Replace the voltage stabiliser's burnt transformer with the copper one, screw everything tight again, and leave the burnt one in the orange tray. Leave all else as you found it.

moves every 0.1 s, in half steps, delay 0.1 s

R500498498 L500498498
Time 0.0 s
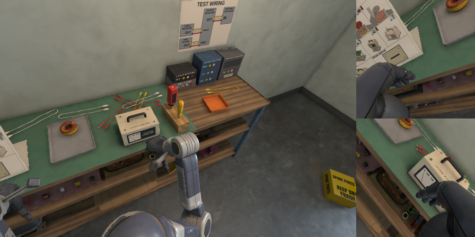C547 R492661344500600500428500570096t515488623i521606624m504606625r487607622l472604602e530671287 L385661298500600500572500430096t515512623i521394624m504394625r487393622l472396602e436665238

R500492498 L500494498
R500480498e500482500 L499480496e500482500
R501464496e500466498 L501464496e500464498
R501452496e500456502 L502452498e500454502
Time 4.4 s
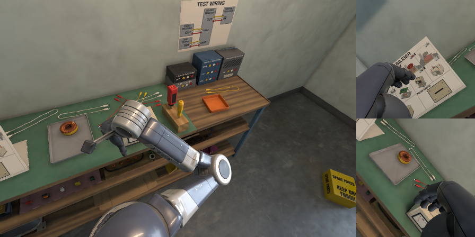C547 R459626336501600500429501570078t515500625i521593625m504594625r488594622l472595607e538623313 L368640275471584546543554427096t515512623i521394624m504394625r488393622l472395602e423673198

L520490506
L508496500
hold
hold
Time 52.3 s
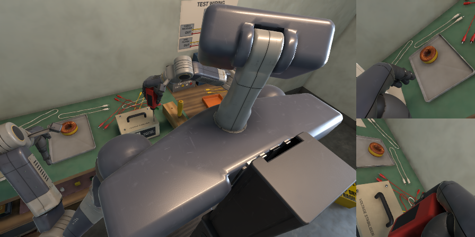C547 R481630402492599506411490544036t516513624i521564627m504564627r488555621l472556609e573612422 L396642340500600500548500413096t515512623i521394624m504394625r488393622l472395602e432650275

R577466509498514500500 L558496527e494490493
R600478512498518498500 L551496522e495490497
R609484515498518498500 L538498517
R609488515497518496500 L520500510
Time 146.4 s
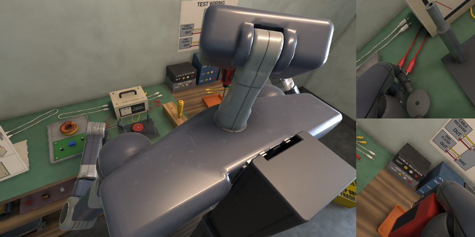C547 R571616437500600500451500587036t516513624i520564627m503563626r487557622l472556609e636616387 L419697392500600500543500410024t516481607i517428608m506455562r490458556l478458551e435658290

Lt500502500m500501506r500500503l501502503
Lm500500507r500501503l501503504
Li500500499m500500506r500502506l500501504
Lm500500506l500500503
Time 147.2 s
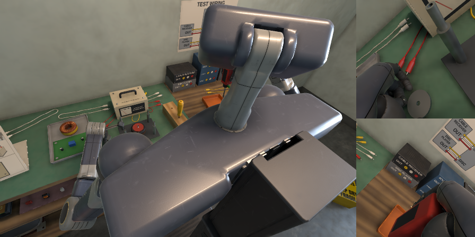C547 R571616437500600500451500587036t516513624i520564627m503563626r487557622l472556609e636616387 L419696392500600500543500410029t516484607i516423607m506457574r490460565l478460558e435658290

L500488498
L500470498r500500501
L502460498l501501501
L502462498
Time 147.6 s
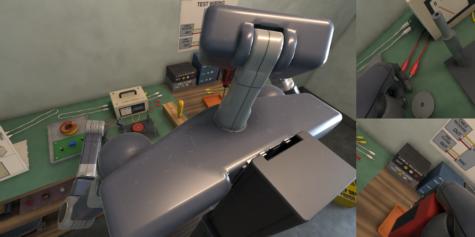C547 R571616437500600500451500587036t516513624i520564627m503563626r487557622l472556609e636616387 L419692392500600500544500410029t516484607i516423607m506457574r490460566l478460559e434657291

L500474498
L500488498
hold
hold
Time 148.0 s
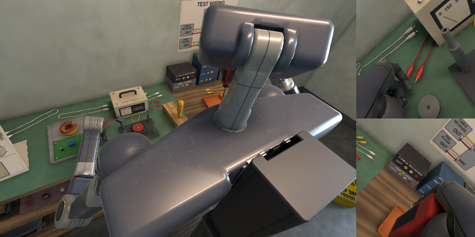C547 R571616437500600500451500587036t516513624i520564627m503563626r487557622l472556609e636616387 L419688392500600500543500410029t516484607i516423607m506457574r490460566l479461560e432655292

hold
Lt501501504i500497506m500500505
Lt502508512i501488515m499495523
Lt501518516i503478516m499472544
Lt497524511i505478509m500448543
Lt499518504i506489503m501446525
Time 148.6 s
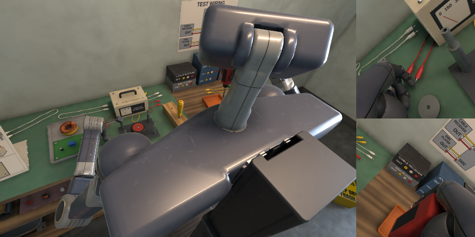C547 R571616437500600500451500587036t516513624i520564627m503563626r487557622l472556609e636616387 L419688392500600500543500410072t517502624i519400625m505431619r490460566l479461560e432655291

Lt499510499i505495500m501466506
Lt500504499m501484500
hold
hold
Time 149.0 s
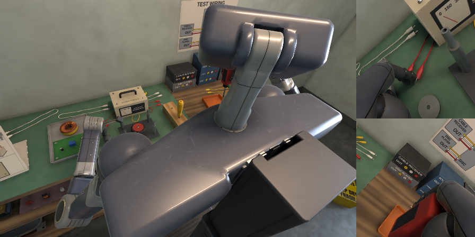C547 R571616437500600500451500587036t516513624i520564627m503563626r487557622l472556609e636616387 L419688392500600500543500410096t516512623i523395625m506395625r490460566l479461560e432655291

hold
L500466498e481482506
L500430498e466468513
L500408498e461462520
L504402499e460458526
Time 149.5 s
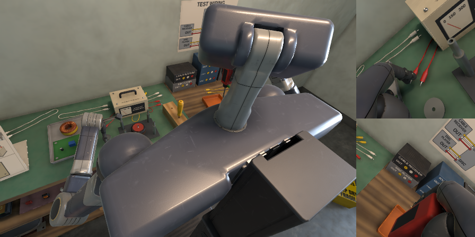C547 R571616437500600500451500587036t516513624i520564627m503563626r487557622l472556609e636616387 L419678392500600500544500410096t515512623i524395625m506394626r490460566l479461560e427650294

L519404504e462456536
L539416511e470460545
L567448517e484476552
L588480523e497490558
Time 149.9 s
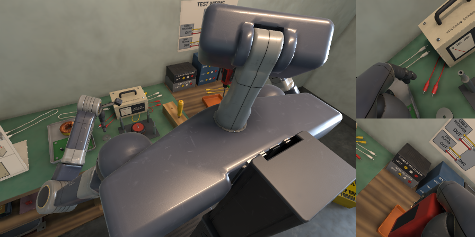C547 R571616437500600500451500587036t516513624i520564627m503563626r487557622l472556609e636616387 L424660393500600500543500410096t515512623i524395625m506394626r490460566l479461560e421643300

L597496527e507496564
L600500529e512496569
L599504527e517498572
L593510526e522500569
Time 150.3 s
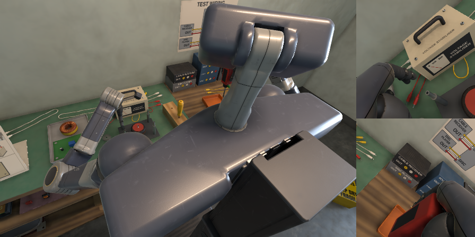C547 R571616437500600500451500587036t516513624i520564627m503563626r487557622l472556609e636616387 L444658399500600500544500410096t515512623i524395625m506394625r490460566l479461560e422642313

L571534520e525512542
L545560511e524526509
L521564502500500498500e520530490
L505550497e513522483
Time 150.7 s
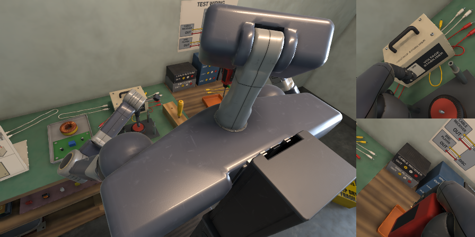C547 R572617438500600500451500587036t516513624i520564627m503563626r487557622l472556609e636616387 L460666404499600500544500410096t515512623i524395625m506394625r490460566l479461560e427644322

Rt502536491i500478492r499500500 L499526496
L500508498
Rt498536490r501498499
hold
